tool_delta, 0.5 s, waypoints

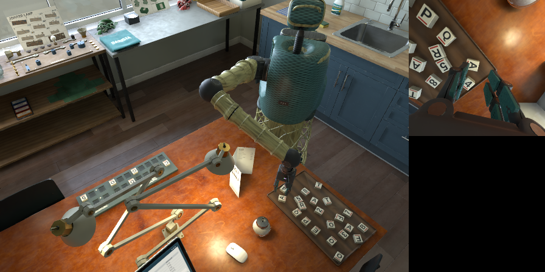R 352 1205 825, -1 100 1, -92 -1 39, 43. Base. Camera 1301, -2 71 71, 100 3 0

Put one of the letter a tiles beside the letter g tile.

R506485561501501493499 B500500500
